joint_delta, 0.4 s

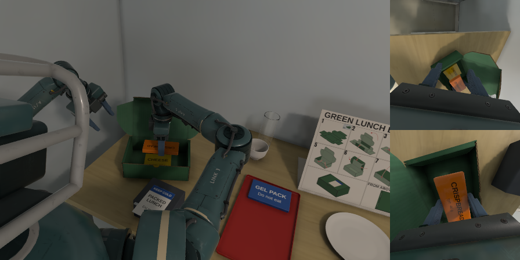R joints 98 29 -99 72 -82 88 -47, 564 -173 101, 0 -1 -100, -100 0 0, 57. L joints 75 14 -48 80 -117 97 -76, 577 28 189, 30 -33 -90, 72 -54 44, 60. Torso joints 374. Base. Camera -162 -225 719, 80 -6 -59, -1 -100 9

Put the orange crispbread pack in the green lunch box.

R496470505466499497486496 B500500500
